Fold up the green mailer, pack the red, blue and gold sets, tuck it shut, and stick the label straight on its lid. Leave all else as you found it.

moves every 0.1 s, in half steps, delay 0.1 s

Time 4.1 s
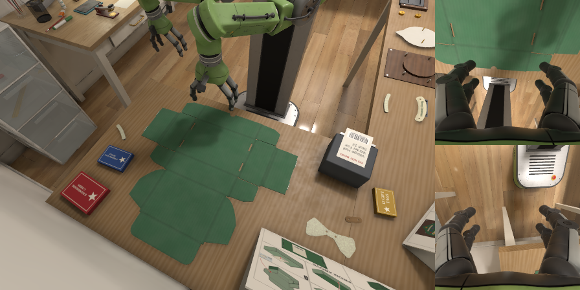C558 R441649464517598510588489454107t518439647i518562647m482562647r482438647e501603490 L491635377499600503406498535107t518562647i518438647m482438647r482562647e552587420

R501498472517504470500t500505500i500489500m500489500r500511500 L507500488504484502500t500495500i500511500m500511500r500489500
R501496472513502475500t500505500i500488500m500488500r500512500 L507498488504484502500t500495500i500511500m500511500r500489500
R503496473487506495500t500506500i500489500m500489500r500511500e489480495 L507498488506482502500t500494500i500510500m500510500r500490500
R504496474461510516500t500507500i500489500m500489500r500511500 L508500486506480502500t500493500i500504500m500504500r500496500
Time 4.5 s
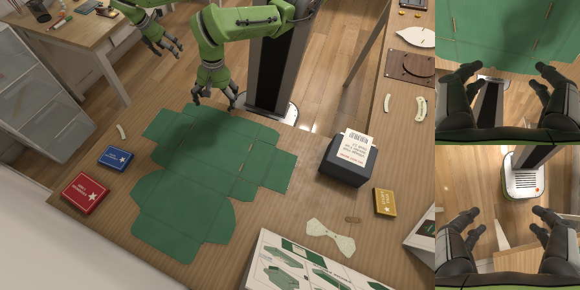C558 R441648457536592518584477451087t518446647i518548647m482548647r482452647e487587483 L491635374497600506403496523088t518555647i518451647m482451647r482549647e553587418

R506496474447512528500t500508500i500495500m500495500r500505500 L512500488506480502500t500492500i500504500m500504500r500496500
R507496473441512532500t500509500i500495500m500495500r500505500 L512498486506478502500i500501500m500501500r500499500
R506496464445512533500t500509500i500496500m500496500r500504500 L510500480508474501500t500497500i500511499m500511499r500489499
R502494438481514531500t500499500 L512500470512462503500t500501500i500502500m500502500r500498500
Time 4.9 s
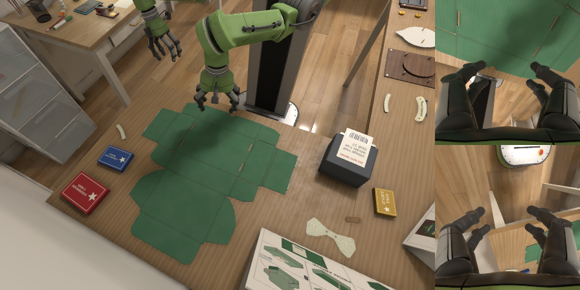C558 R441647450516596478585475453069t518455647i518541647m482541647r482459647e499598490 L493636371495599510400494506075t518546647i518455647m482455647r482545647e553588415

R499494413515516526500t500508499i500483497m500483497r500517497 L516502461516452504500t500497500
R500494402521516522500t500504500i500499500m500499500r500501500 L516504457515446506500
R501492403514516519500t500510499i500490498m500490498r500510498e468498474 L518504458515446506500
R502492408503514514500t500501500i500508501m500508501r500492501 L519502460517446505500
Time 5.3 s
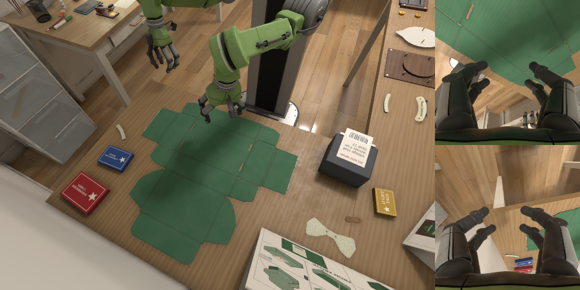C558 R440646431495599483582494443054t518462646i518532646m482532646r482468646e501603490 L496636363486597518405492469070t518544647i518458647m482458647r482542647e555588409

R501492409494512510500 L520500463517444505500
R498494410490512509500 L520500463515444506500
R497492410489512506500 L519502460515446506500
R497494408489512506500r500499500 L519502460514446504500
